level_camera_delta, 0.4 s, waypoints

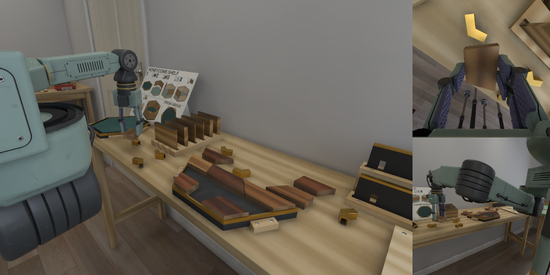R -277 291 787, -1 100 2, 100 1 -10, 49. Camera 377, 1 38 93, 100 -2 0

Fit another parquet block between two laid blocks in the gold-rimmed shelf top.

R572499388498430498495
